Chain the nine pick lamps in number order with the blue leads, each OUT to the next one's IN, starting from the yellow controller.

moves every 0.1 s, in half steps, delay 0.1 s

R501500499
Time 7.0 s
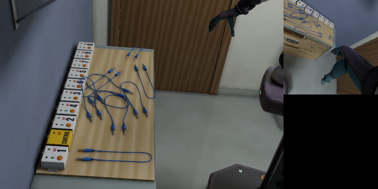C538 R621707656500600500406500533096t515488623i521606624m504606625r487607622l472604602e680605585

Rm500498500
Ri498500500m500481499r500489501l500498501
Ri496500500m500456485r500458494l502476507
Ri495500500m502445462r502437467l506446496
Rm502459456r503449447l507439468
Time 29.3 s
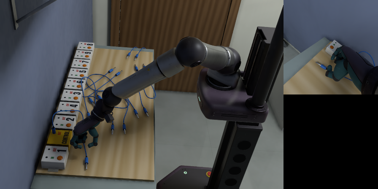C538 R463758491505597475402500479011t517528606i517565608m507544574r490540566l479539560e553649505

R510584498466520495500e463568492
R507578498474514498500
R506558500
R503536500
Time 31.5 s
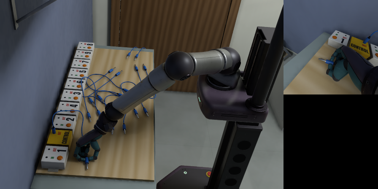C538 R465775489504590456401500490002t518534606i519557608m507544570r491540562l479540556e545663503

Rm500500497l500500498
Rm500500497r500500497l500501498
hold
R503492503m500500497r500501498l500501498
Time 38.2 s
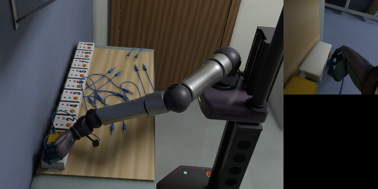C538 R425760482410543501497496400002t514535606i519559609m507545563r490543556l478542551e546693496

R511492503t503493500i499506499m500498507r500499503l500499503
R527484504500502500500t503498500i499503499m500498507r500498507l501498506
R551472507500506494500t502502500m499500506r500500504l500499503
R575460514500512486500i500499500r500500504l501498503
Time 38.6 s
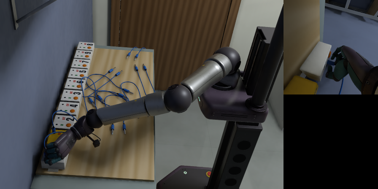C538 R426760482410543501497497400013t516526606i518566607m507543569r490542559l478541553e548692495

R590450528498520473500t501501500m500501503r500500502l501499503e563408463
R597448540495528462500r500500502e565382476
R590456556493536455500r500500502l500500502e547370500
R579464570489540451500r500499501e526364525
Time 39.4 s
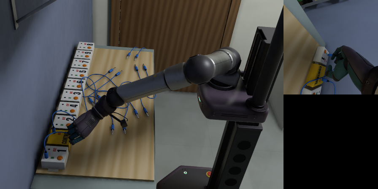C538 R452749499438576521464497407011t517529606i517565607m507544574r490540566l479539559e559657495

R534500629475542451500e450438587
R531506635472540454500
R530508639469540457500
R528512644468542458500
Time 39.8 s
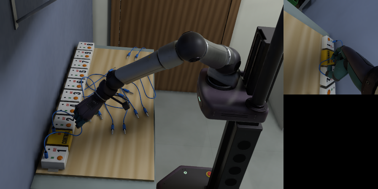C538 R458749517463590522444498417011t517529606i517565607m507544574r490540566l479539559e552645509

R529512647465542461500e437500586
R527514648461542463500e434512589
R527516648461542465500
R526516641461540468500
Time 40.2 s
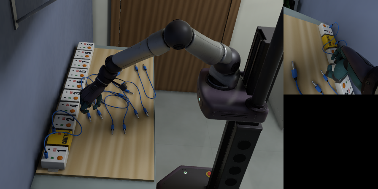C538 R464752544493599507424499435011t517529606i517565607m507544574r490540566l479539559e542643523

R524514617467532477500
R519508587474524484500
R512504553484514490500
hold
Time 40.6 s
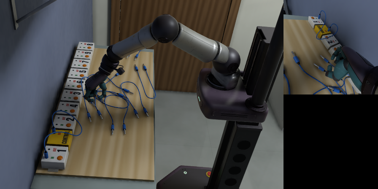C538 R468755563507599487412500452011t517529606i517565607m507544574r490540566l479539559e533646538

hold
hold
hold
R504514498491504497500
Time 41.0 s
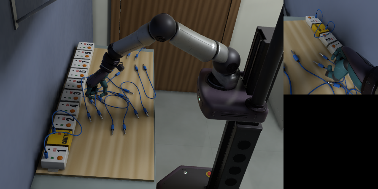C538 R469755566509598483411500454011t517529606i517565607m507544574r490540566l479539559e531647541

R508532494481508493500
R514560491469510487500
R517580488463512484500
R515586490469512487500
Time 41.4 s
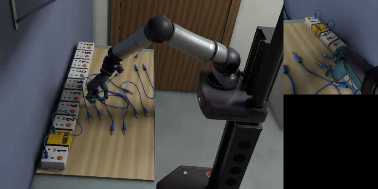C538 R470761564513595472409500458011t517529606i517565607m507544574r490540566l479539559e529651544

R511580491477508492500
R507558496
R504536498
R501518501
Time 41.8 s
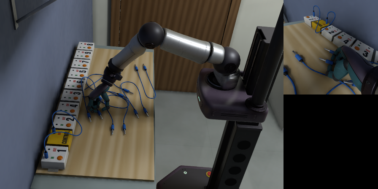C538 R472774563516590459407500462011t517529606i517565607m507544574r490540566l479539559e523661551

R501506501500500500500
hold
hold
hold
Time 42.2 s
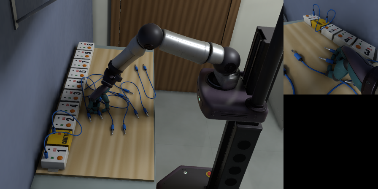C538 R472775563516590459407499462011t518529606i517565607m507544574r490540566l479539559e522663552

hold
Rt500505500i501495500
hold
hold
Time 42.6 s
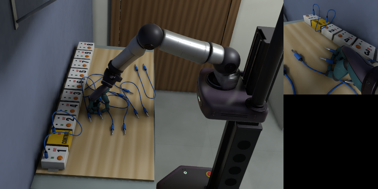C538 R472775563516590459407500462008t518530606i518563608m507544574r490540566l479539559e522663552

Ri500495500
Rt500501500i500501500
Rt500502500
Rt500500499i500497499
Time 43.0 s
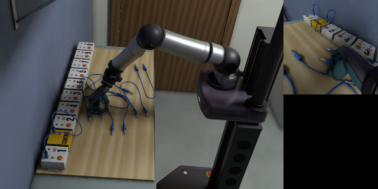C538 R472775563516590459407500462004t518533606i518561608m507544574r490540566l479539559e522663552

Rt501502498i501493498m500500497r500500497l500501498
Rt500504497i501492497l501500497
Rm500500497r500500497l501501497
Rt500507498i501494498m500500497r500500497l501501498
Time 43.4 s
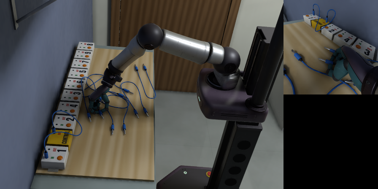C538 R472775563516590459407500462002t518534605i519558607m507544571r490540563l479539557e522663552

Rm500500497r500500497l501501498
Rm500500497r500500497l500500498
Rm500500497r500500497l500500498
hold
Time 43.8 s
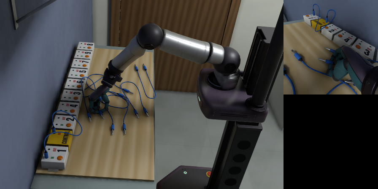C538 R472775563516590459407499462001t517534606i519558608m507544568r490540560l479540554e522663552

Rm500500497r500501497l500501498
R503498500
R504488498t501506497m500500497l500501498
R506476494e507486484
R514454477506494503500m500501498r499501499l500501499
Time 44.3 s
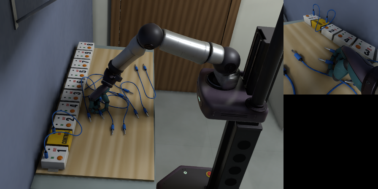C538 R472775563516590459407500462001t517534606i519558608m507544565r490541557l479541552e522663552

R526438453511488505500
R541436420517480508500
R554444394523474511500r500502499
R564456376526470514500
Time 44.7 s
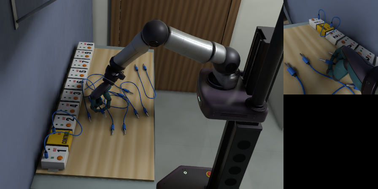C538 R474768558516592463409499458002t518534606i519558608m507545562r490542556l478542551e527654544

R569464367526468516500
R574470365527468518500e594438402
R574474365526466519500e600444407
R572474364526466522500e604450414
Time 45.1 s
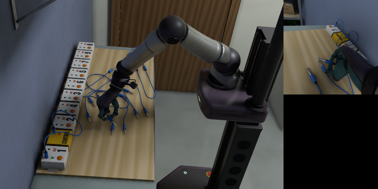C538 R486760535512598482419499442002t518534606i519558608m507545562r490543556l478542551e541641528

R569474364526464525500e609454424
R559472366526460528500e609462433
R547472370528456532500e605472440
R523470384528454535500t500507497i501492496e592484447
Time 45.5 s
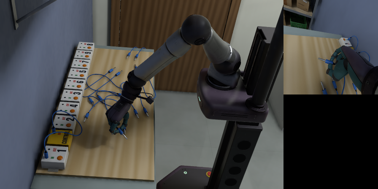C538 R496756513500600499433499426002t518534606i519558608m507545562r490543556l478542551e559633514

R501468398526452539500
R471468423522452543500
R445468447521450545500
R416468475517452546500
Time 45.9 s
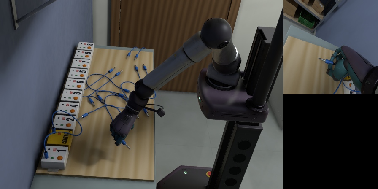C538 R498752497481598510452500412002t518534606i518557608m507545562r490543556l478542551e572632506

R394468495512452545500e470542477
R379470514509454545500e446552484
R369470524505456544500e428558494
R363474530502458544500
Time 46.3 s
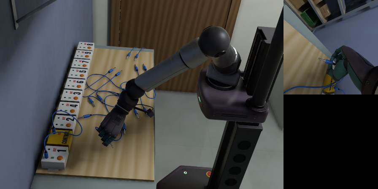C538 R482746492453588510479500402002t518534606i518557608m507545562r490543556l478542551e568638502

R362476531501458542500
R362478526498456545500
R360482519495454545500
R361494503492454545500
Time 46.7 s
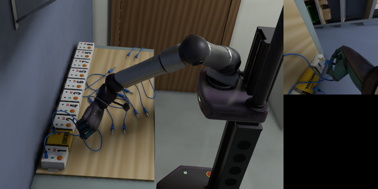C538 R455741496430571495507500400002t518534606i518557608m507545562r490543556l478542551e553648505

R368508490488456544500e394614559
R391530481488462538500
R420546479489470529500
R453548485493482519500
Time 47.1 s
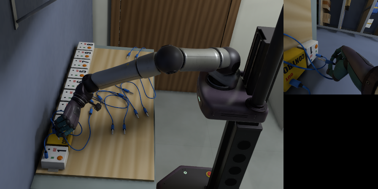C538 R432741494419552473532500405002t518534606i518557608m507545562r490543556l478542551e535665514

R480538492
R494522497
hold
R501504501499500501500
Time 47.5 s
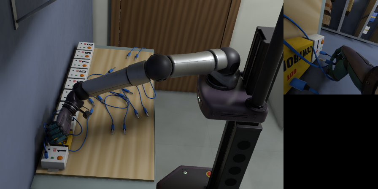C538 R426748492417544465539500408002t518534606i518557608m507545562r490543556l478542551e529676519

hold
hold
hold
R501500501496500499500
